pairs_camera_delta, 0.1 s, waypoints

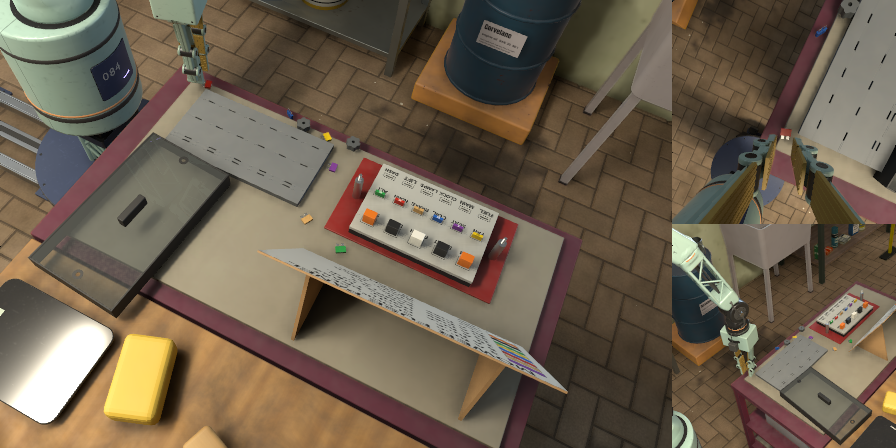R -286 -324 1168, -7 49 87, -15 86 -49, 26. Base. Camera 1800, 8 -49 -87

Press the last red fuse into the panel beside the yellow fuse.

position x=+0 y=+10 z=+19 rotation rx=+0.2 ry=-0.8 rz=-0.6 | base forward=+0 left=+0 turn_left=+0.0
